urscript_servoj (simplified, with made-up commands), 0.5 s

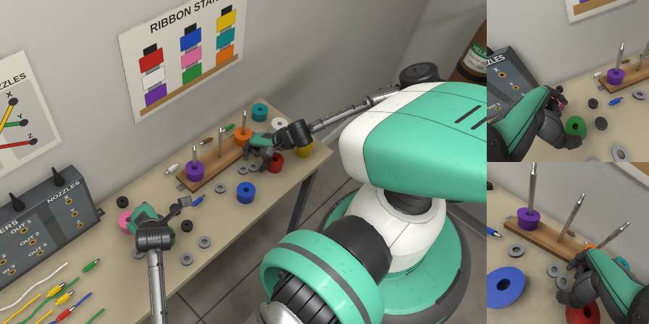R joints 67 58 -100 113 26 -47 87, 449 -153 27, -1 18 -98, 100 0 -1, 29, tips 15 16 124, 15 78 126, 6 43 74, -10 40 66, -21 39 60. L joints 5 56 -20 119 45 -52 44, 445 206 95, 1 -36 -93, -100 0 -1, 48, tips 15 -4 125, 15 -90 125, 6 -44 74, -10 -40 66, -21 -39 59. Torso joints 361. Base. Camera -37 484 1081, 39 -46 -80, -71 -70 7
right: servoj([1.1630, 1.0049, -1.7458, 1.9654, 0.4480, -0.8188, 1.5126])
right: rq_move(177)
right: set_thumb([0.015, 0.016, 0.124])
right: set_index([0.015, 0.078, 0.126])
right: set_middle([0.006, 0.043, 0.074])
right: set_ring([-0.010, 0.040, 0.066])
right: set_little([-0.021, 0.039, 0.060])
left: servoj([0.0803, 0.9760, -0.3416, 2.0763, 0.7916, -0.9152, 0.7727])
left: rq_move(128)
left: set_thumb([0.015, -0.004, 0.125])
left: set_index([0.015, -0.090, 0.125])
left: set_middle([0.006, -0.044, 0.074])
left: set_ring([-0.010, -0.040, 0.066])
left: set_little([-0.021, -0.039, 0.059])
set_torso([0.361])
set_base([0.000, 0.000, 0.0000])

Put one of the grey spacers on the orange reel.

right: servoj([1.1296, 0.9841, -1.7460, 1.9263, 0.4122, -0.7947, 1.5290])
right: rq_move(188)
right: set_thumb([0.015, 0.019, 0.124])
right: set_index([0.015, 0.075, 0.125])
right: set_little([-0.021, 0.039, 0.059])
left: servoj([0.0834, 0.9740, -0.3434, 2.0738, 0.7922, -0.9164, 0.7713])
left: rq_move(127)
left: set_thumb([0.015, -0.003, 0.125])
left: set_index([0.015, -0.089, 0.125])
set_base([0.000, 0.000, -0.0001])
